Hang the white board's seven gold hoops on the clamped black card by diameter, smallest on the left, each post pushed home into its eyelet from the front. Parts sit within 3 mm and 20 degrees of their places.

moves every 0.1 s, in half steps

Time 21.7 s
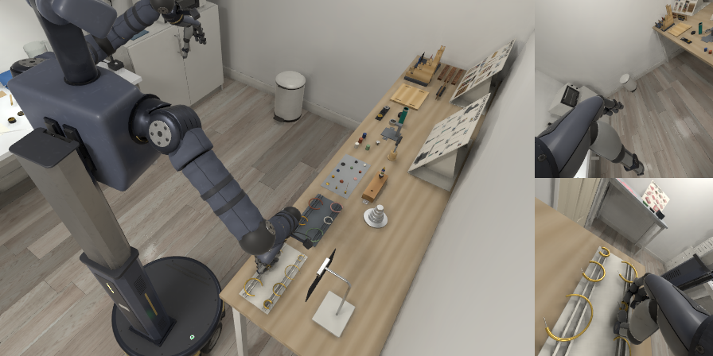C549 R506786393498600497427496432007t518531607i518562608m506543574r490540566l478539560e496687364 L437657543500600500457500410096t515512623i521394624m504394625r487393622l472396602e359651536

Rt500497500i499500500
Rt500499499i500499499m500500499r500501499l501500499
Rm500500497r500500497l501500498
Rt500503499i500497499l501500497
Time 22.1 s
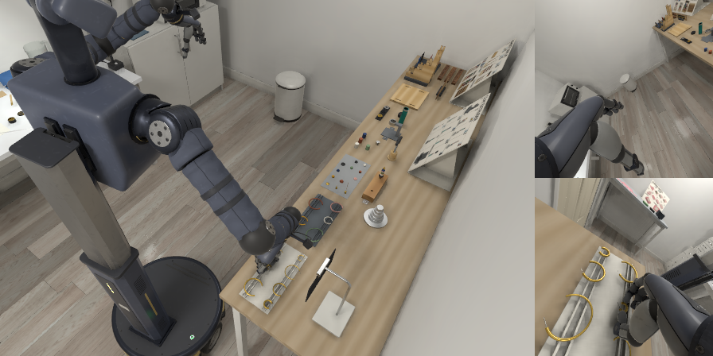C549 R506786393498600497427496432008t518529606i518561607m506543572r490540564l479539558e496687364 L437657543500600500457500410096t515512623i521394624m504394625r487393622l472396602e359651536

Rm500500497r500500497
Rm500500497l500501498
Rr500501498
Rt500501499l500501499
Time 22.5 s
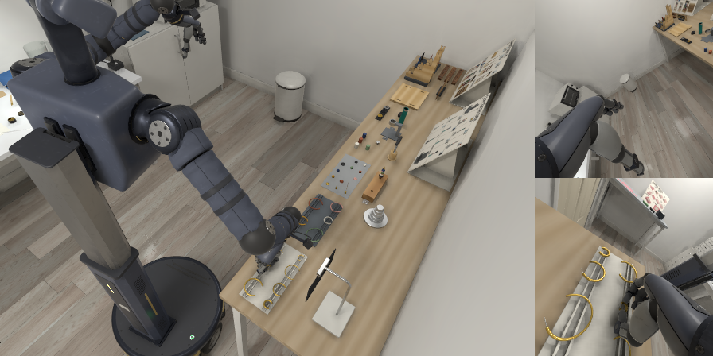C549 R506786393498600497427497432006t518531606i518561608m506543569r490541562l479540556e496687364 L437657543500600500457500410096t515512623i521394624m504394625r487393622l472396602e359651536

R500498500
R500492500
R500484500e498494492
R500480500
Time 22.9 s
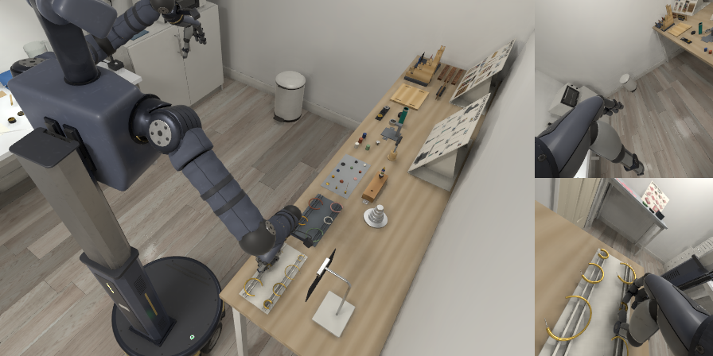C549 R506784393498600497427496432006t518531606i518561608m506543569r490541561l479540555e496686363 L437657543500600500457500410096t515512623i521394624m504394625r487393622l472396602e359651536

R498480501
R500478500
R500482500
hold
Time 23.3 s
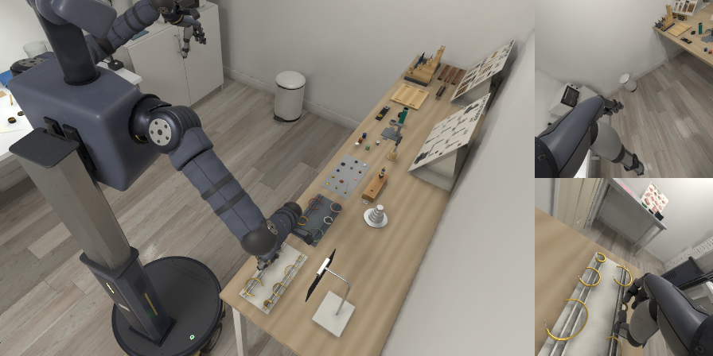C549 R506780393498600498427497432006t518531606i518561608m506543569r490541561l479540555e497683361 L437657543500600500457500410096t515512623i521394624m504394625r487393622l472396602e359651536

hold
hold
R496490502503522501500
R494480505504544500500
R492478506503552501500
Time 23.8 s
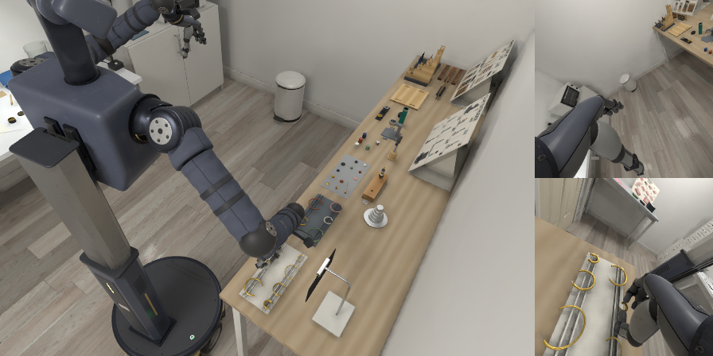C549 R506778394497600499420497440006t518531606i518561608m506543569r490541561l479540555e496682358 L437657543500600500457500410096t515512623i521394624m504394625r487393622l472396602e359651536

R490482507504552503500
R491482509504552503500e470500474
R492480511504552503500
R487480510504552505500
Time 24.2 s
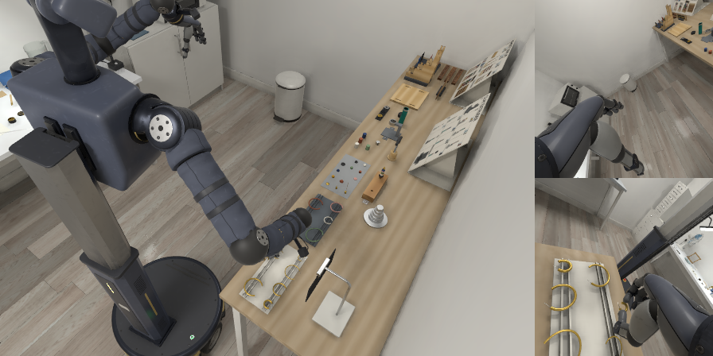C549 R504774396496600503403497476006t518531606i518561608m506543569r490541561l479540555e491681353 L437657543500600500457500410096t515512623i521394624m504394625r487393622l472396602e359651536

R488480512504552505500
R490480511503552507500
R490480511503552507500
R490480511504552509500
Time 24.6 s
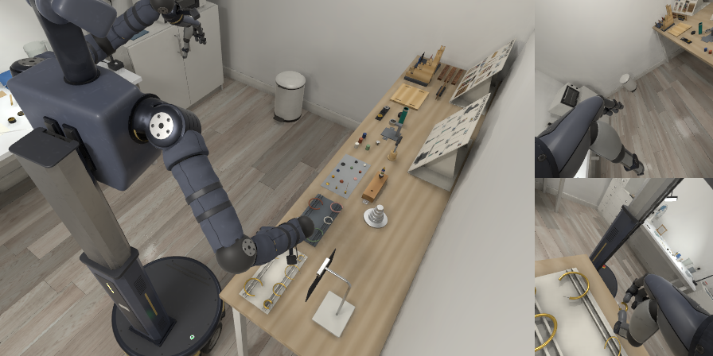C549 R501769399493599508402492520006t518531606i518561608m506543569r490541561l479540555e483681347 L437657543500600500457500410096t515512623i521394624m504394625r487393622l472396602e359651536

R492480511504552509500e452510478
R494480510505550511500e449512482
R494482510506550513500
R497482508507550514500
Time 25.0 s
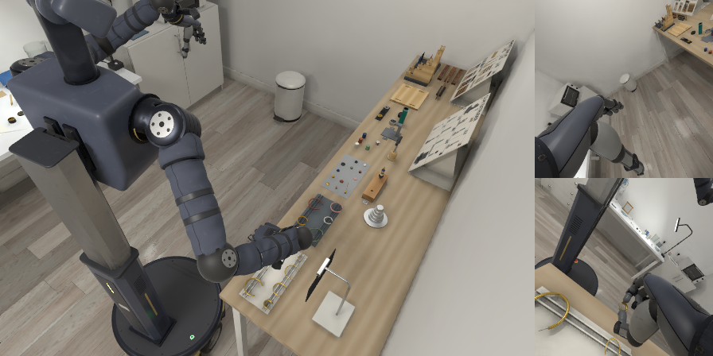C549 R499764401489598515419483555006t518531606i518561608m506543569r490541561l479540555e473683343 L437657543500600500457500410096t515512623i521394624m504394625r487393622l472396602e359651536

R498482505508550516500
R500482504509548518500
R502484504509548518500
R504484503509546520500
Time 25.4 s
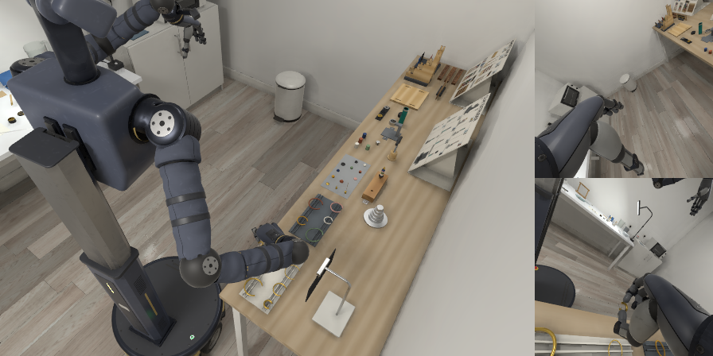C549 R499760403484595526447470579006t518531606i518561608m506543569r490541561l479540555e463685341 L437657543500600500457500410096t515512623i521394624m504394625r487393622l472396602e359651536

R505486502510546522500
R509486500511546524500e458518504
R511488499512544525500
R513488498514544524500
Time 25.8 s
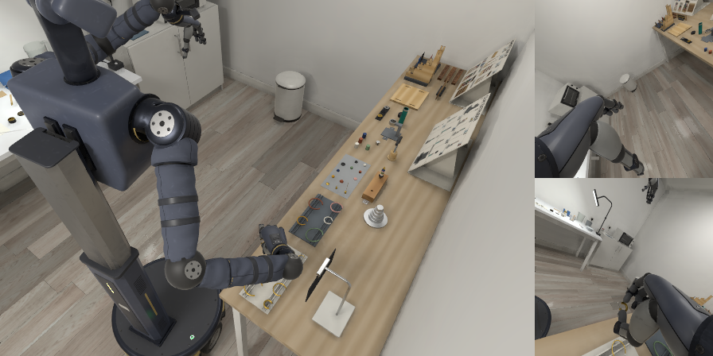C549 R501757403478589540484456588006t518531606i518561608m506543569r490541561l479540555e454688342 L437657543500600500457500410096t515512623i521394624m504394625r487393622l472396602e359651536

R514490496515544526500
R514492493515542528500t499500500i500497498
R516492492515540528500
R518492491516538530500
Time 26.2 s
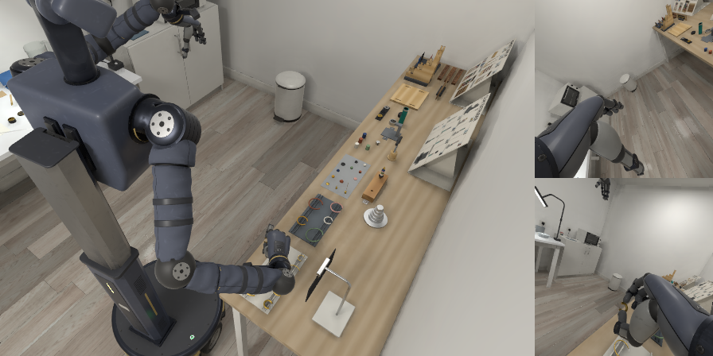C549 R504754403476579557522447582007t517530606i518561607m506543569r490541561l479540555e448691343 L437657543500600500457500410096t515512623i521394624m504394625r487393622l472396602e359651536

R520492491519538531500
R522494490519538531500
R522496490520536533500
R524498489520536533500e483520519
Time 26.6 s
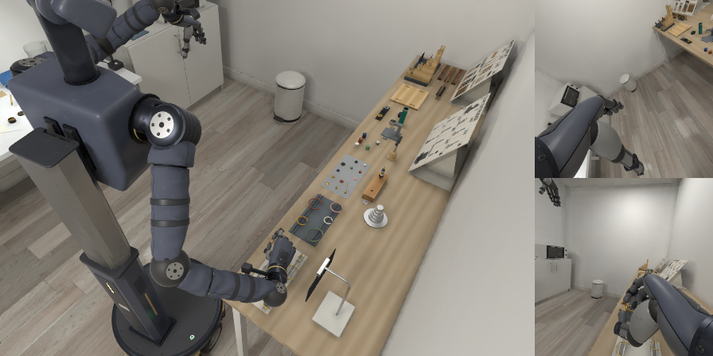C549 R508753401477565572552446566007t517530607i518561607m506543569r490541561l479540555e444694346 L437657543500600500457500410096t515512623i521394624m504394625r487393622l472396602e359651536

R525498488522534532500e483520519
R524498486522534534500e485516516
R524498486522532534500e487514515
R526500485522532534500
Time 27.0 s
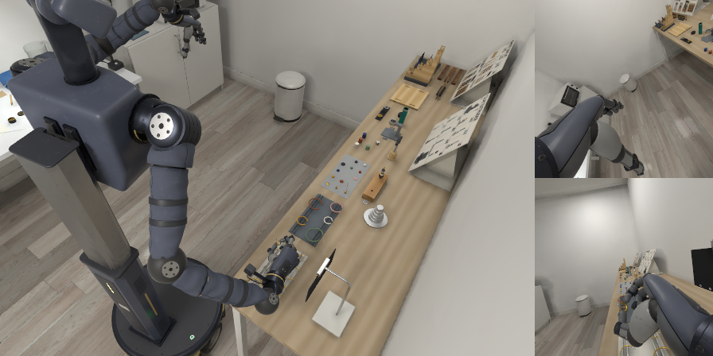C549 R515751399485544588582455537007t517530607i518561607m506543569r490541561l479540555e441698350 L437657543500600500457500410096t515512623i521394624m504394625r487393622l472396602e359651536

R526502485525532535500
R526502485525532535500
R526502485525530535500
R529502486527528534500
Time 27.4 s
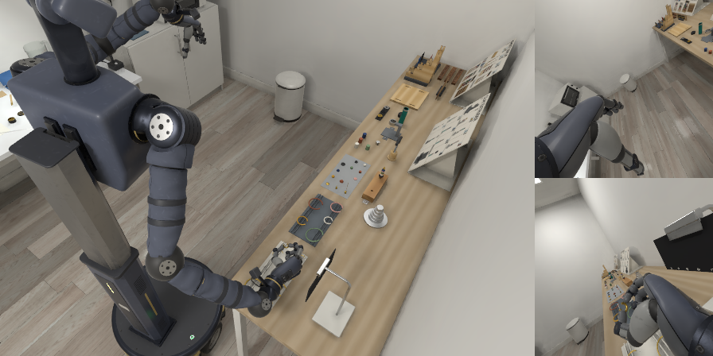C549 R521751396498524597596475508007t517530607i518561607m506543569r490541561l479540555e439700353 L437657543500600500457500410096t515512623i521394624m504394625r487393622l472396602e359651536

R529502486527528534500
R529502486527530534500
R526502485527530534500t500502499i500498500
R527502487529528533500
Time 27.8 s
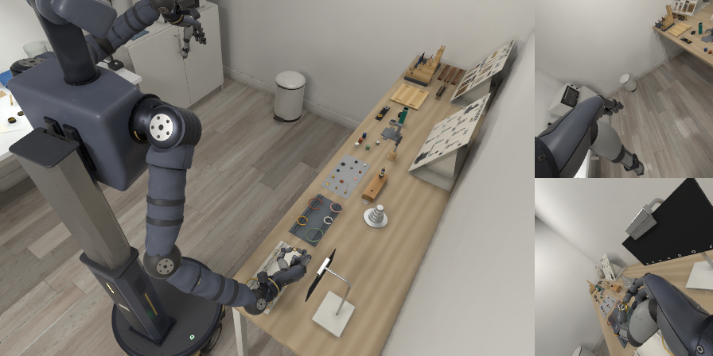C549 R528750393516505599599501484007t517530607i518561607m506543569r490541561l479540555e436701355 L437657543500600500457500410096t515512623i521394624m504394625r487393622l472396602e359651536

R527504487529528533500
R527504487529528533500
R527502487529528533500e493490490
R527502487531528532500e500484480
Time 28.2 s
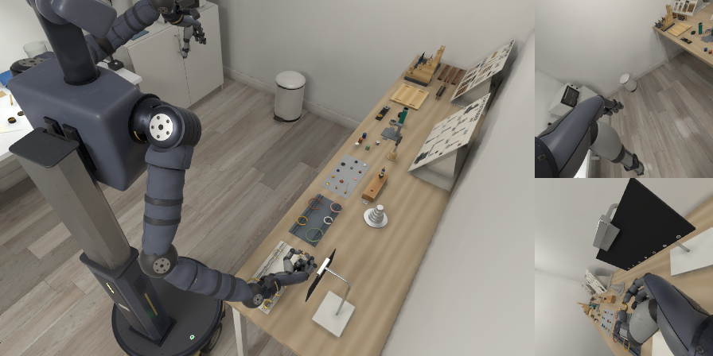C549 R535751390537489592590531468006t517531607i518561608m506543569r490541561l479540555e434701355 L437657543500600500457500410096t515512623i521394624m504394625r487393622l472396602e359651536

R527502487531528534500e502486481
R528502489531528534500e502488486
R528502489530528530500e506490488
R532502489525524526500e513494490
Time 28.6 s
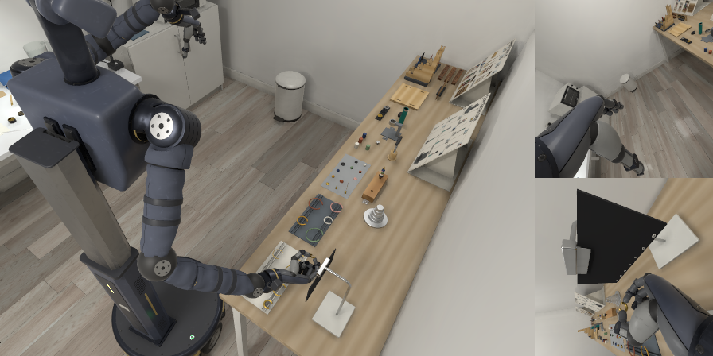C549 R541751387556481581574556462006t517531607i518561608m506543569r490541561l479540555e435698351 L437657543500600500457500410096t515512623i521394624m504394625r487393622l472396602e359651536

R536502487521518521500e521496492
R534500488512510512500e526496494
R527500492504504505500e524496495
R515500495e515500495
